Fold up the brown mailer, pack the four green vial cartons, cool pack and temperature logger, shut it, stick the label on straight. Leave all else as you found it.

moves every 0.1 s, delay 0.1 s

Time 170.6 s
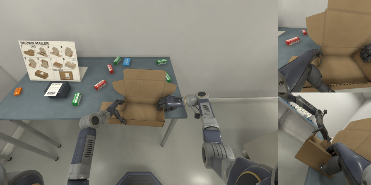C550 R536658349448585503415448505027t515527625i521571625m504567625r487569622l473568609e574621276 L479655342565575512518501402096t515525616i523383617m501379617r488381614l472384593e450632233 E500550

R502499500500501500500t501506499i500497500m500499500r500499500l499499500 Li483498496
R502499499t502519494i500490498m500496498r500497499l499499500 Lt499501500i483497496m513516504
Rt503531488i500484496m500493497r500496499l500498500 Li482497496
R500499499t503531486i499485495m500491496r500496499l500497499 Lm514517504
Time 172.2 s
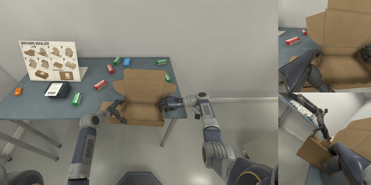C549 R537660350449586504414449504006t516538622i520560623m504559624r488561621l473571609e575621277 L479655342565575512518501402096t515525616i523382617m501378616r488381614l472384593e451632234 E500550

R497516499t502521491i500491498m500495498r500498500l500497500 Lm518524504
R496516499t500507498i500496499m500498499r500499500l500498500
R496517499t500498501i500499500m501500500r500500499l500499500 Lm518525504
Rt499497501i500501500m500501500r500502499l499500500
Rm500501500r500501500l500499500 Lm517526504
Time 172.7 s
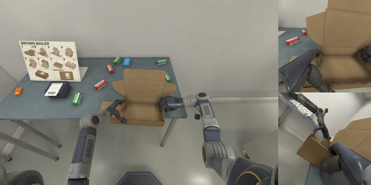C549 R538661350449586505414448504008t517539622i521563623m504561625r488563621l473575609e575621277 L479655342565575512518501402096t515525615i523382617m501379617r488381614l472384593e450632234 E500550

Li478496494
Ri499496499 Lm517526504
Ri499495499l500497501 Lm517527504
Rt500501499i499494499l500496501 Lt499500500
Ri500494499 Li478495493
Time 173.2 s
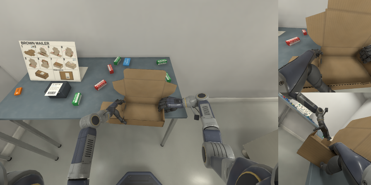C549 R537662350448585505415448504014t516534622i520565624m504562625r488564621l473577609e575621277 L479655342565575512518501402096t515525615i523383617m501379617r488381614l472384593e451632234 E500550

Rt499496501i501503501m500501500r500499500l500498500 Lm517528504
Rt499500501i501503501m501500500r500498500l500499500
R498513498t500506499i500500501m500498499
R499513498t501513496i500493499m500496499 Lm517529504
R499516498m500497499 Li478494492
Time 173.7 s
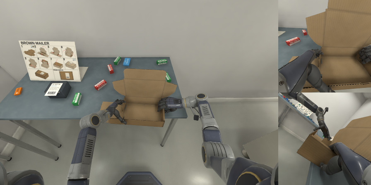C549 R537663350448585505415448504018t516533623i521570625m504561624r488563621l473578609e574621277 L479655342565575512518501402096t515525615i523383617m501379617r488381614l472384593e451632233 E500550

R499518497t501511497i500493499
Lt499500501i478493492
Lm516530504
Rt500510497
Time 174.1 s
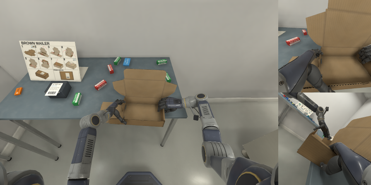C549 R537663351449586506414449504016t516534623i521570625m504559624r488563621l473579609e575621278 L479655342565575512518501402096t515525616i523383617m501380617r488381614l472384593e451632234 E500550

Lt499500500i477492492
Lt498499500m516531504
hold
Li477492491
Lt500499500m516531504
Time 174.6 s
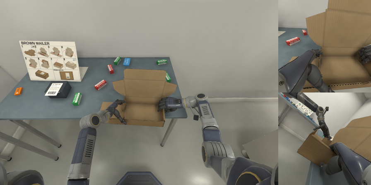C549 R537663351449586506414449504016t516534623i521570625m504559624r488563621l473579609e575621278 L479655342565575513518501402096t514525616i523383618m501380617r488381614l472384593e451632234 E500550

R499517497t500507498i500495499l500498500 Li477492490
R500517497497500498500t500502500i500498500r500499500l500499500
R500517497497501495500t500499500i500501500m500501500r500501500l500501500 Lm516531504
R501518497497501494500t500499500l500500501 Lt499500500i477490490m516532504
R502517497497500495500i500498500l500499500 Li477490489
